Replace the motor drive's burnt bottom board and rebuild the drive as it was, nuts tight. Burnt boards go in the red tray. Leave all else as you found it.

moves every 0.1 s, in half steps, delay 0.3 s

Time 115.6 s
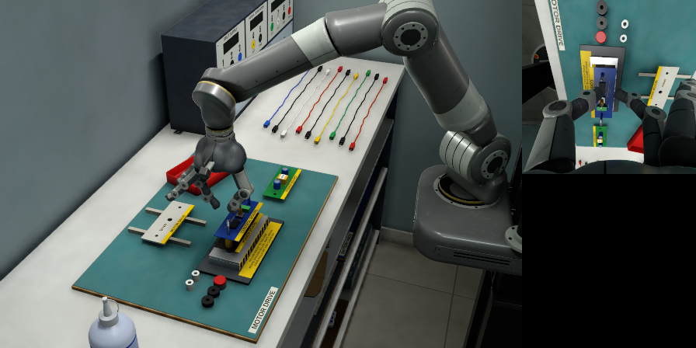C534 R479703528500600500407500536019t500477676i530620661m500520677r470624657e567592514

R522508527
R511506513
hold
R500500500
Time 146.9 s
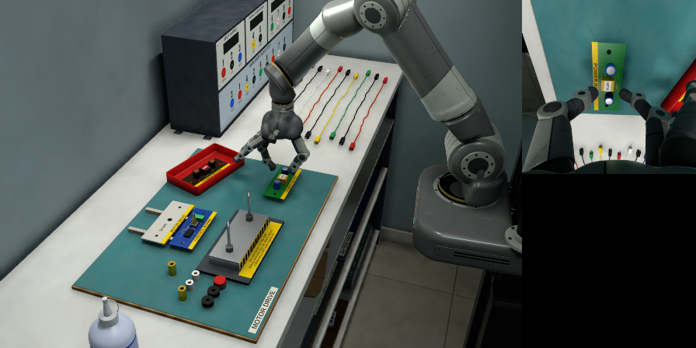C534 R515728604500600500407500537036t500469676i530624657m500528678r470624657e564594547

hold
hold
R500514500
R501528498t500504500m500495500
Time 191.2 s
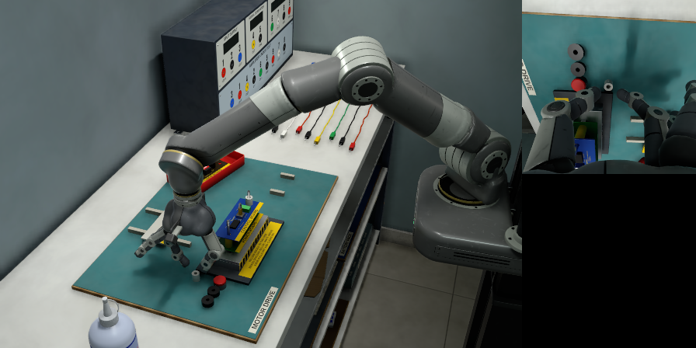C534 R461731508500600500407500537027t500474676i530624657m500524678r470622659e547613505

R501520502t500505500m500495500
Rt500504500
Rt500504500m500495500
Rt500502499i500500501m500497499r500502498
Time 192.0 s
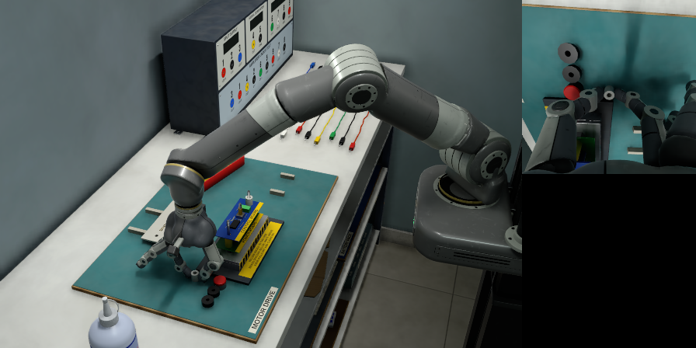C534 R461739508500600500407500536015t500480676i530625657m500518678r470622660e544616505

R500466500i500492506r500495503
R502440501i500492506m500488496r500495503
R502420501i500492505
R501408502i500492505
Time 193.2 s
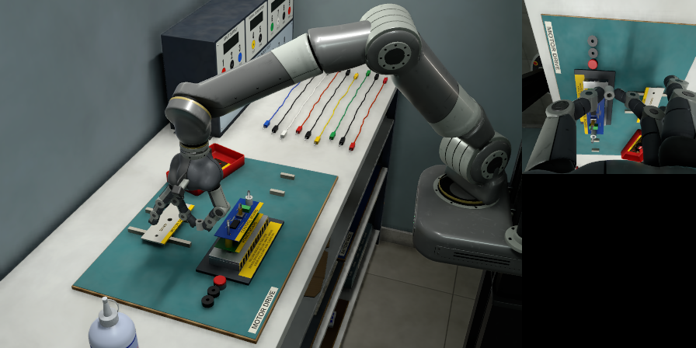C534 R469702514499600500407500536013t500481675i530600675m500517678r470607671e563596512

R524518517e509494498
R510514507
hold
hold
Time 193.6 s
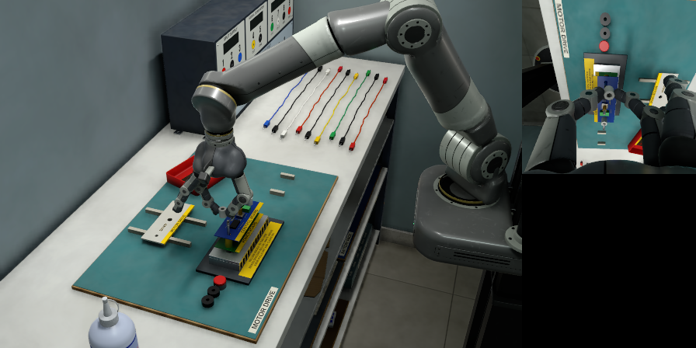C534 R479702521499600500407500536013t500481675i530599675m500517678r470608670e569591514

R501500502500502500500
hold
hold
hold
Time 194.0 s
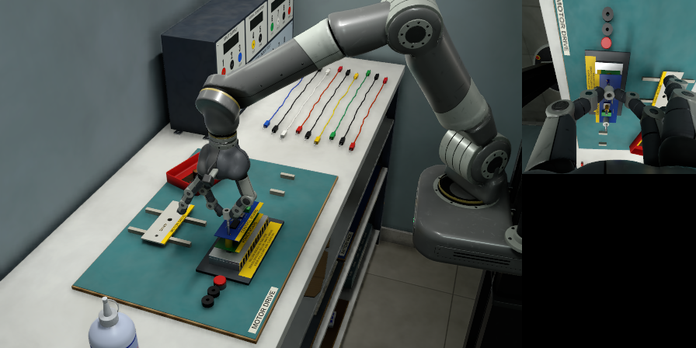C534 R480704522500600500407500536013t500481675i530599675m500517678r470608670e569591514

R500506500
R502514501
R502514501
R500510500
hold
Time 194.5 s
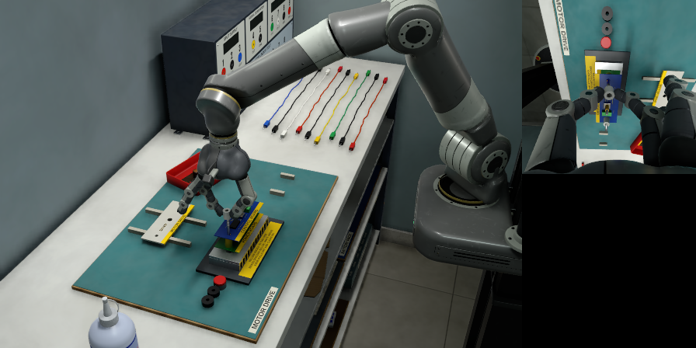C534 R481705522500600500407500537013t500481675i530599675m500517678r470608670e568592514

hold
hold
R500500500
hold
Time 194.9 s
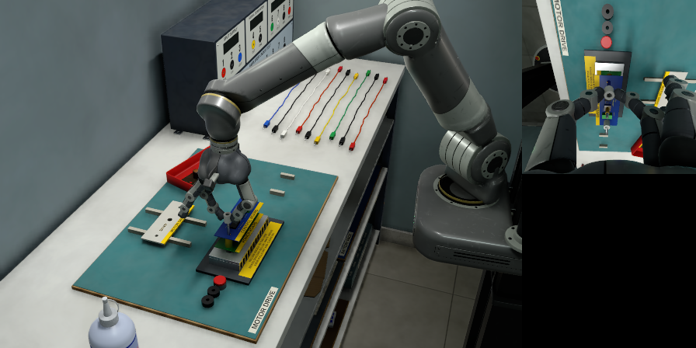C534 R481707522500600500407500537013t500481675i530599675m500517678r470608670e568592513

hold
R500510500
R502524501
R500534500
R500536500
R502530501
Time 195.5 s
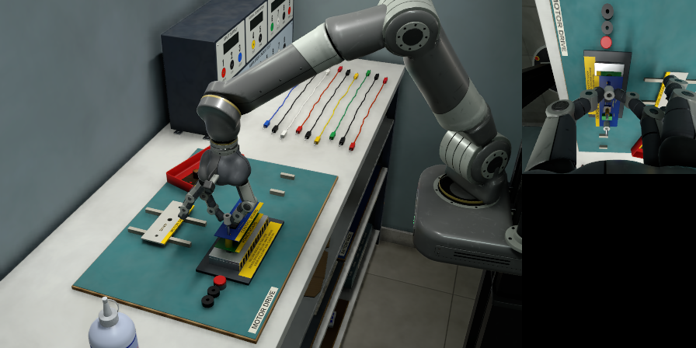C534 R481710522500600500407500537013t500481675i530599675m500517678r470608670e567593513

R502518501
R500508500
hold
hold
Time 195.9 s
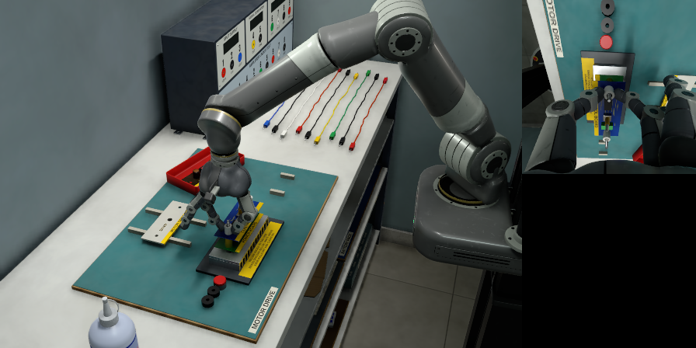C534 R481716522500600500407500537013t500481675i530599675m500517678r470608670e564594513

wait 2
R500498500t500504499m500494498
Rt500501500m500499500
R500498500t500498500m500501500
R500496500t500497500m500503500
R500488500t500496500m500503500
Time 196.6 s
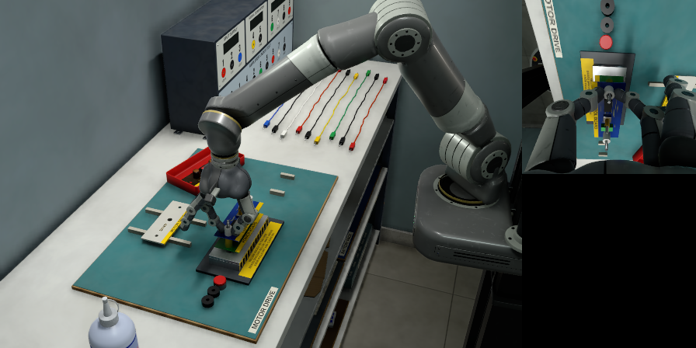C534 R481716522500600500407500537014t500481676i530599675m500518678r470608670e564595512

R500480500t500501500m500499500
R502464501t500493500i500509494m500507500r500506496
R499452504t500484500i500515491m500515500r500511492
R481452517t500476500i500520487m500523500
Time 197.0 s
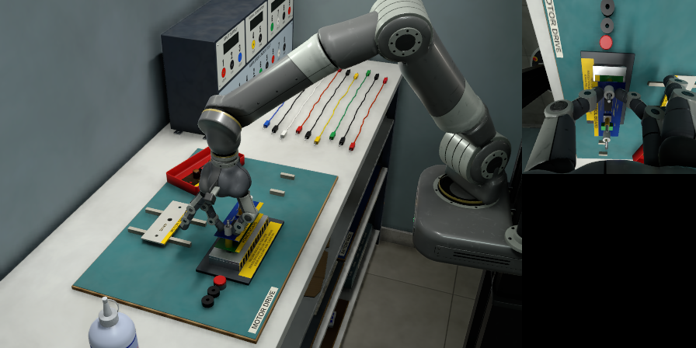C534 R481715522500600500407500537020t500478676i530599675m500521678r470608670e565594513

R462462533t500477500i500514490m500522500r500506496
R448478544i500507494r500505496
R442492550i500505496r500506495
R436498557i500505496r500507494
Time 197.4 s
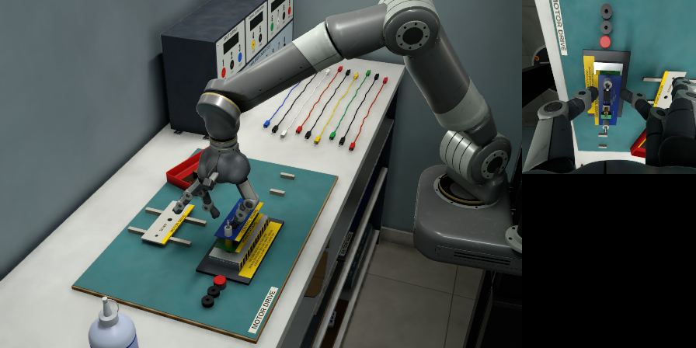C534 R478705525500600500407500537052t500462676i530617664m500537679r470617664e566593515

R431500562t500498500i500508493
R428500565i500505496
R426502565
R427508563
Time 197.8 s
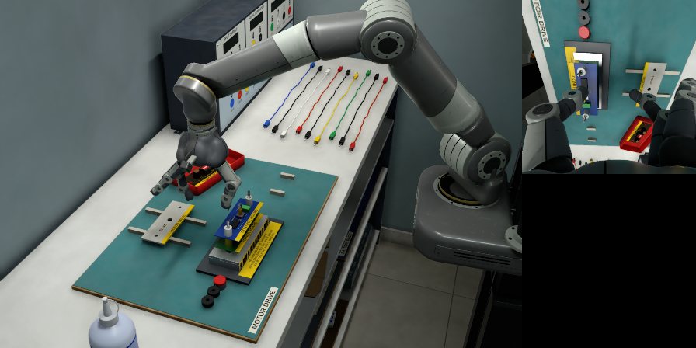C534 R467703534500600500407500537073t500451676i530620661m500547678r470622659e557599518

R431518562
R441542554501498502500
R453568541
R471584523499500502500
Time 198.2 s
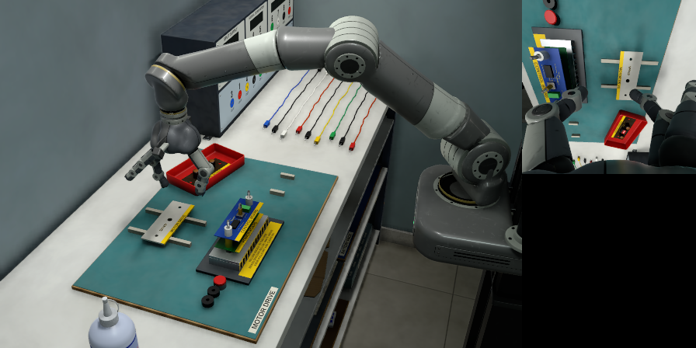C534 R450703549501600500407501537074t500450676i530624657m500548678r470624657e543612526

R485586510e479542502
R495566503
R500542500
R502518501
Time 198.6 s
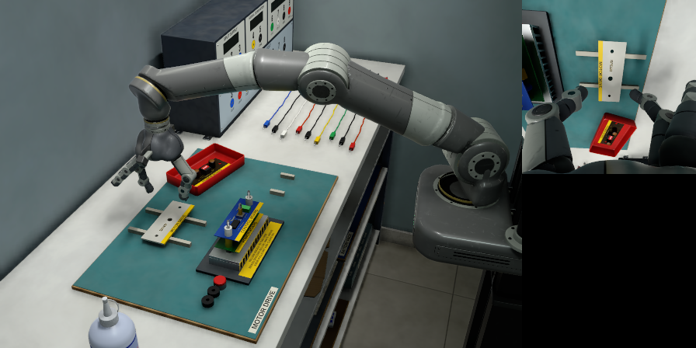C534 R440717558501600500407501536074t500450676i530625657m500548678r470624657e532628533

R502504501
hold
hold
hold
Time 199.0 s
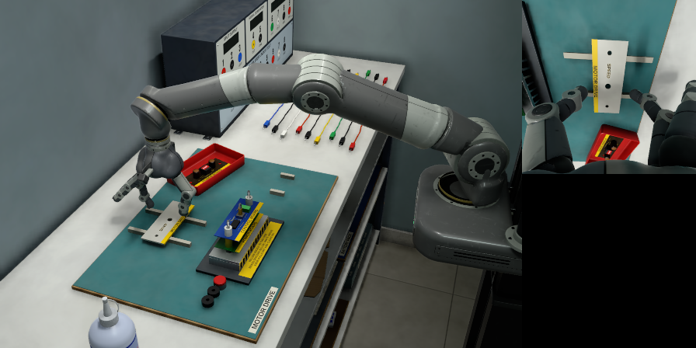C534 R439727559500600500407500536074t500450676i530625657m500548678r470624657e530632533

hold
R501510498
R501524498
R501538498
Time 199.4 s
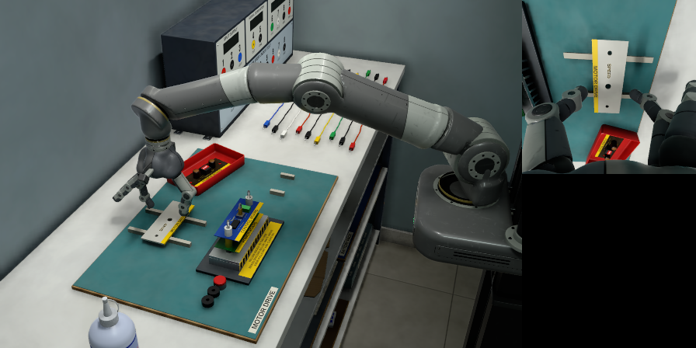C534 R439727558500600500407500536074t500450676i530625657m500548678r470624657e531632532

R501544498t500504500m500496500
R500538500t500505500m500495500
R500526500t500505500
R501514502t500505500m500495500
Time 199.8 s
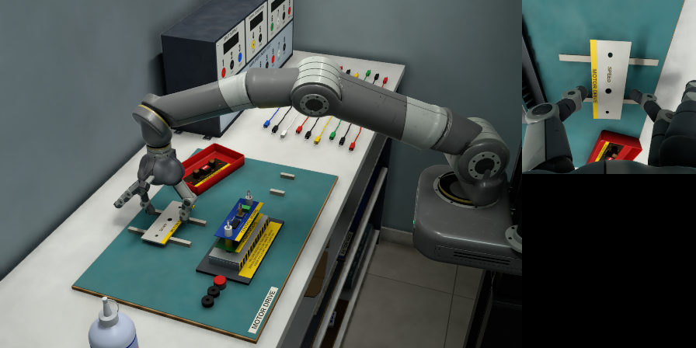C534 R439735558500600500407500536074t500450676i530625657m500547678r470624657e529635532

Rt500505500m500495500
Rt500502499m500497499
Rt500504499i500497503m500493498r500498502
Rt500505499i500493506m500490498r500493506
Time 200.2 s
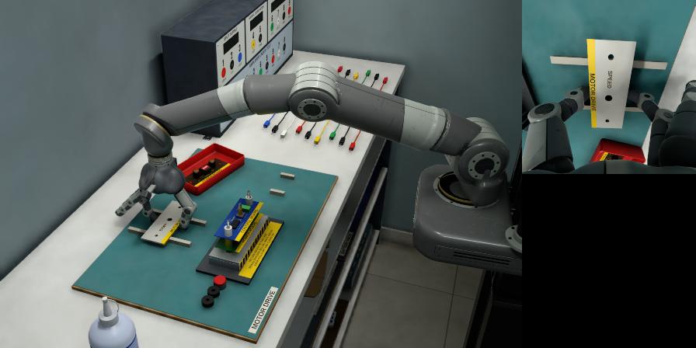C534 R439739558500600500407500536064t500455676i530625657m500542679r470624657e529636533

Ri500493506r500491508
R500496500t500507499i500492506r500491507
R500484500i500492506r500491507
R500466500i500492506r500493505
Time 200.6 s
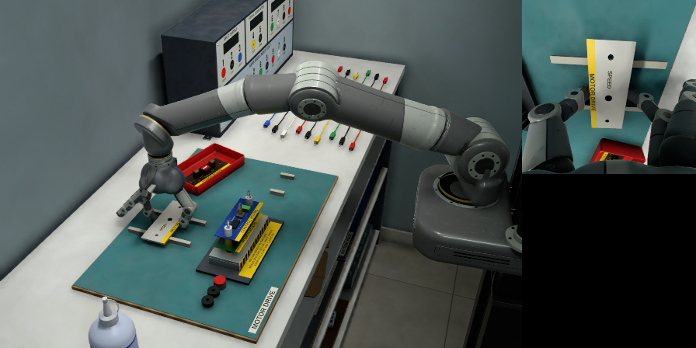C534 R439739558500600500407500536062t500456676i530619662m500541678r470619662e529636532

R501438498i500492505
R502414499i500492505
R507402498i500493504r500499501
R514402494i500493504r500498501
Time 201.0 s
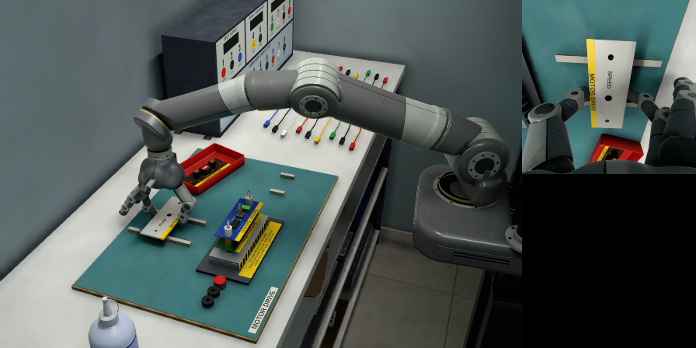C534 R439733558500600500407500536062t500456676i530611668m500541678r470609670e529634532

R531410486
R552424477i500495503r500500499
R573452468
R587478462e567422460
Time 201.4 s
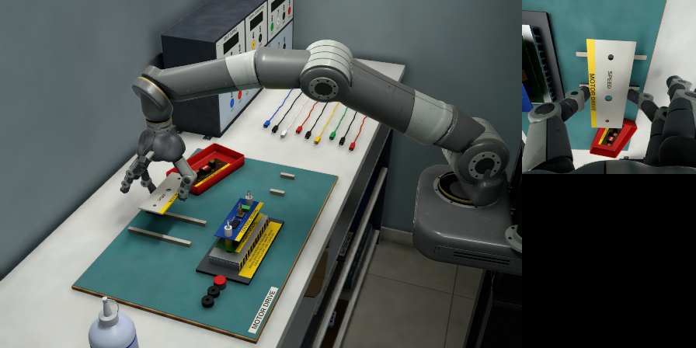C534 R441712557499600500407499536062t500456676i530602673m500541678r470606672e534625532

R592494459
R593498457
R587500462
R580502464
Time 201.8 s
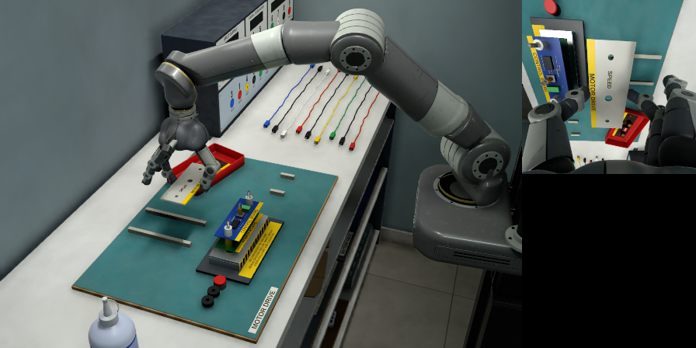C534 R458703550499600500407499536062t500456676i530599675m500541678r470602674e548607525

R574506466
R566510471
R547516480
R528520489
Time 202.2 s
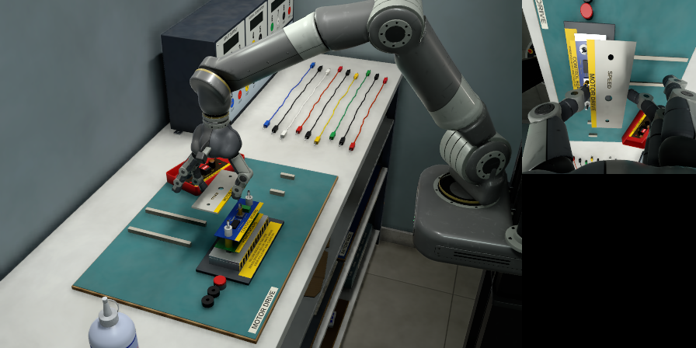C534 R479704540499600500407499536062t500456676i530599675m500541678r470602674e566592520

R512516495
R503504497
hold
hold
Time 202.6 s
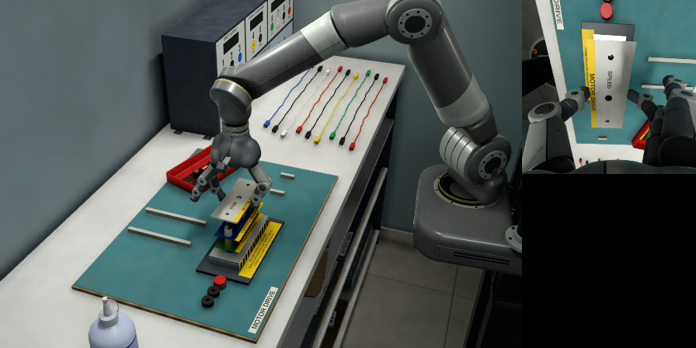C534 R487707537500600500407500536062t500456676i530599675m500541678r470602674e571589520

hold
R500508500
R499514498
R499514498
R500510500
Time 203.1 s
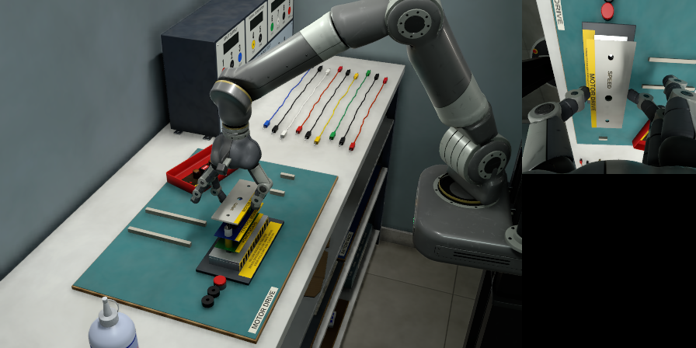C534 R487707537500600500407500536062t500456676i530599675m500541678r470602674e571589520

R502506501
hold
hold
hold
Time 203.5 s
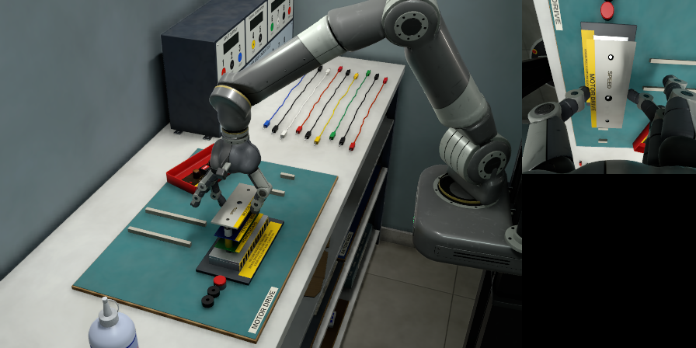C534 R486710537500600500407500536062t500456676i530599675m500541678r470602674e569590519

hold
R500508500
R500518500
R500520500
R500514500
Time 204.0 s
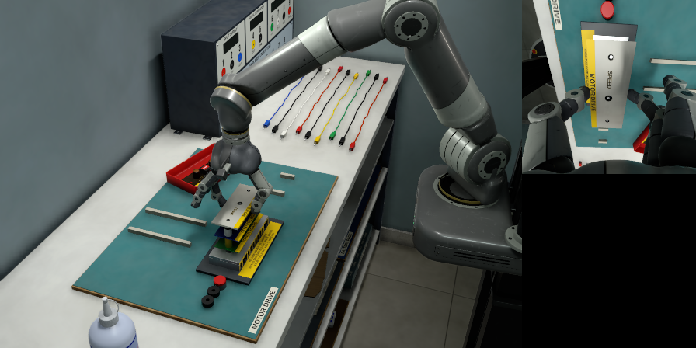C534 R486711537500600500407500536062t500456676i530599675m500541678r470602674e569590519

hold
R500502500
hold
hold
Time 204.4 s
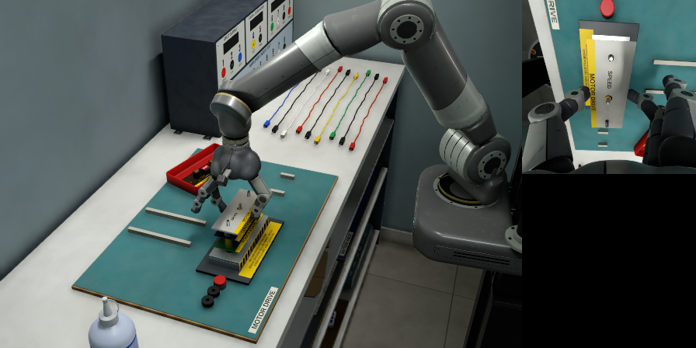C534 R486714537500600500407500536062t500456676i530599675m500541678r470602674e567591519

hold
hold
Rt500503500m500495500r500503498
R501498502t500501500m500499500r500501500
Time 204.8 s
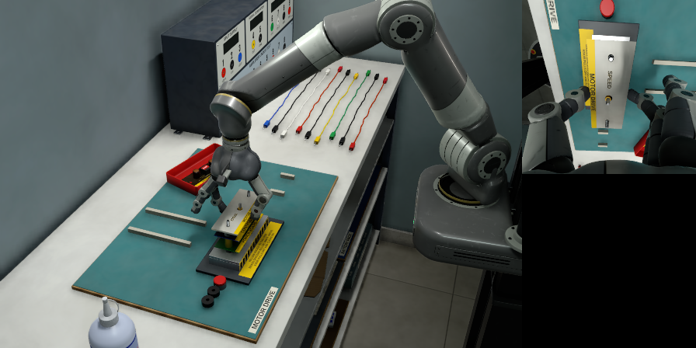C534 R486715537500600500407500536062t500456676i530599675m500541678r470602674e567591519

Rt500498500m500501500
R500494500t500497500m500503500r500501499
R500472500t500496500m500504500
R499452496t500495500i500507496m500505500r500507496
R492450475i500514491r500515490
R484460452t500505500i500525482m500495500r500522484
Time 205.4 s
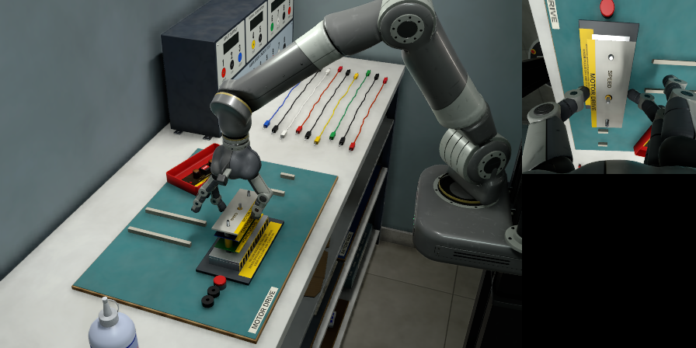C534 R486713537500600500407500536066t500454676i530599675m500543678r470602674e567591519

R476478435t500512500m500488500
R475492427t500512500m500488500
R472498420t500512500m500488500e485518463
R470500415t500502500m500497500r500501499
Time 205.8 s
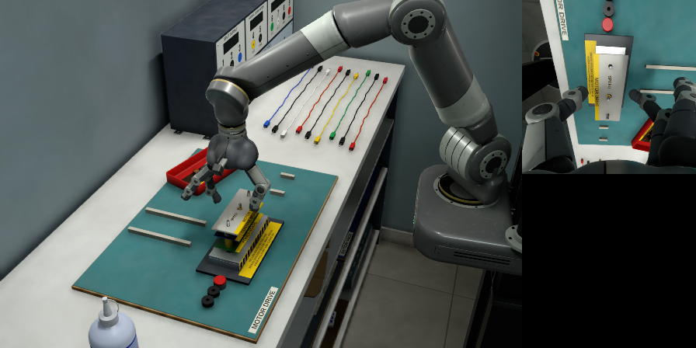C534 R483703528500600500407500536064t500455676i530620661m500542678r470621660e571589517

R467500408t500505499i500497503m500493498r500497502
R467502408t500502500i500501500m500499500r500500499
R469514410t500504499i500499501m500495499r500499501
R471532417t500502500i500501499m500499501r500502498
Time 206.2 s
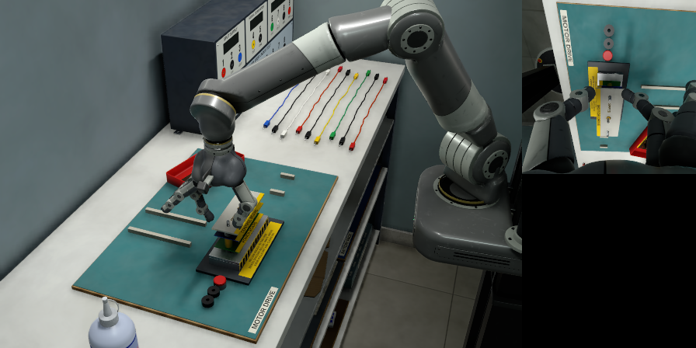C534 R477703509500600500407500536046t500464676i530624657m500532678r470624658e567594509

R477558433m500498500r500501500
R483578456t500504500i500499500m500494499r500496504
R491590479t500500501i500503497m500499500r500501500
R498588493t500503500i500502498m500495499r500498501
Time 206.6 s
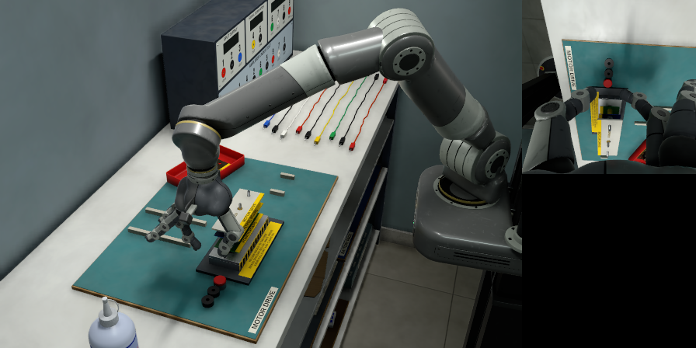C534 R471708492501600500407500536040t500466675i530622660m500529678r470624658e562599503

R500566500t500501500i500505496m500503501r500502498
R501542502t500501500i500505496r500504497
R501518502r500505496
R499506502i500503497
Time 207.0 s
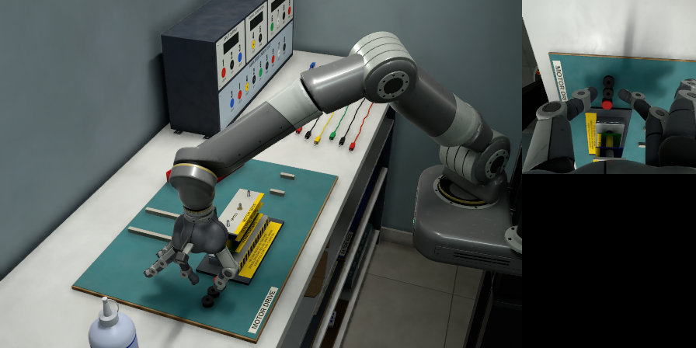C534 R470727487501600500407501536034t500468676i530620661m500526677r470621660e555608498

hold
hold
hold
R501514502
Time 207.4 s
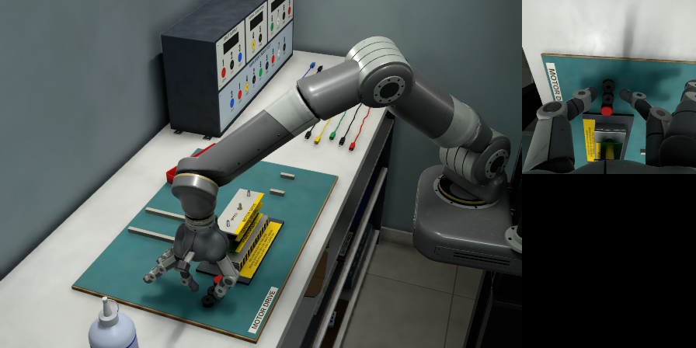C534 R469731487500600500407500536037t500469676i530624658m500529678r470625657e553610497

R501532502t500504500m500496500
R501540502t500505500m500495500
R499534502m500495500
R499520502t500505500m500495500
Rt500505500m500495500
